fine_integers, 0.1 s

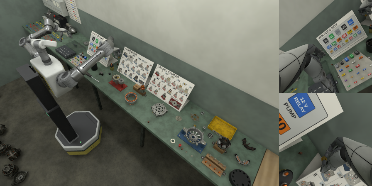R 754 -45 149, 8 -33 -94, 98 20 2, 5, tips 17 36 122, 19 65 124, 7 49 67, -11 47 60. L 432 458 305, 0 0 -100, -100 0 0, 104, tips 9 10 133, 25 -112 135, 6 -113 135, -11 -113 131. Base. Camera -184 -1245 1254, 48 44 -76, 69 -73 2
75431,-4486,14893,18082,21984,-3020,466,1723,3587,12239,1921,6484,12351,707,4862,6740,-1089,4690,6032,43188,45770,30518,-22212,22190,-44,10370,877,990,13310,2490,-11247,13484,647,-11255,13531,-1138,-11328,13127,0,0,0

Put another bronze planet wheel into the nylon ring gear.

74548,-5271,19698,18907,21469,-3304,0,1821,4680,11848,2072,5580,11903,707,4864,6732,-1088,4696,6031,43176,45761,30494,-22214,22192,-51,10370,877,987,13310,2492,-11248,13484,647,-11253,13532,-1140,-11327,13128,-3,8,-1
